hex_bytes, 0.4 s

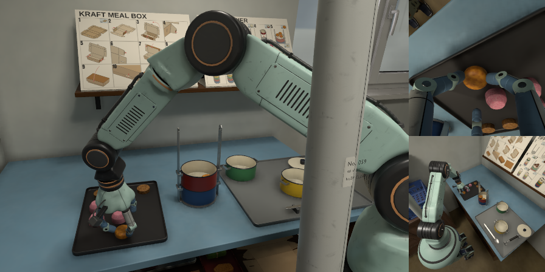R -207 513 617, 5 98 17, -73 -8 67, 63, tips 0 -30 147, 21 13 146, -57 33 147. Base. Camera 545, 1 37 93, 100 -3 0

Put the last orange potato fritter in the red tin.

7367FE5827F68117A2A8B800800800800800800800800800800800800
